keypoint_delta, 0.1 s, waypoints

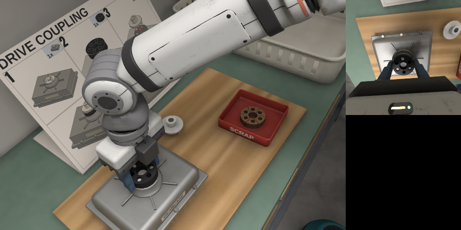R -104 497 313, 0 100 0, 63 0 78, 57. Camera 1442, -7 74 67, 100 9 0

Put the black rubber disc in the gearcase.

R500501500502500504497500496
